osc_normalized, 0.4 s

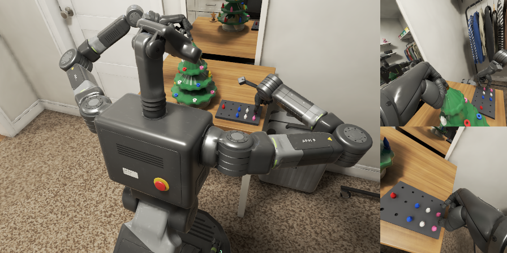R 497 -198 854, 0 17 -98, 100 1 0, 13, tips 15 27 124, 15 67 125, 7 43 73, -10 40 66, -21 40 59. L 509 106 1118, 10 -58 -81, -68 55 -48, 0, tips 21 -44 80, 17 -50 125, 6 -44 74, -10 -40 66, -22 -39 60. Base. Camera -377 -325 1596, 63 33 -70, 40 -91 -7

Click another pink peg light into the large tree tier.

[0.003, 0.001, -0.080, 0.000, 0.000, 0.000, 0.83, -0.003, 0.014, 0.000, 0.000, -0.025, 0.000, 0.000, 0.000, 0.000, 0.000, 0.000, 0.000, 0.000, 0.000, 0.000, 0.003, 0.002, 0.020, 0.000, 0.000, 0.000, 1.00, 0.000, 0.000, 0.000, 0.000, -0.007, 0.000, 0.000, 0.000, 0.000, 0.000, 0.000, 0.000, 0.000, 0.000, 0.000, 0.000, 0.000, 0.000]
